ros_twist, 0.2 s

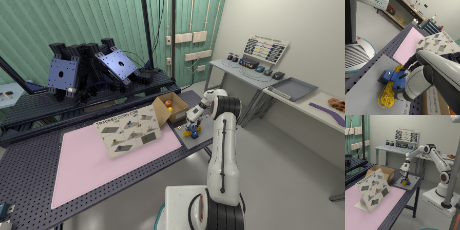R 636 -33 88, -2 1 -100, -45 89 2, 54, tips 22 16 177, 21 117 178, 9 64 89, -14 60 79, -31 59 72. Base. Camera 24 154 848, 71 -2 -71, -3 -100 0

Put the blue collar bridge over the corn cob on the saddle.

twist: {linear: {x: 0.000, y: 0.000, z: 0.000}, angular: {x: 0.00, y: 0.00, z: 0.00}}
gripper: {position: 0.055}
thumb: {thumb_x: -0.001, thumb_y: -0.010, thumb_z: 0.001}
index: {index_x: -0.002, index_y: 0.010, index_z: 0.001}
middle: {middle_x: 0.000, middle_y: 0.000, middle_z: 0.000}
ring: {ring_x: 0.000, ring_y: 0.000, ring_z: 0.000}
little: {little_x: 0.000, little_y: 0.000, little_z: 0.000}
cmd_vel: {linear: {x: 0.000, y: 0.000}, angular: {z: 0.00}}
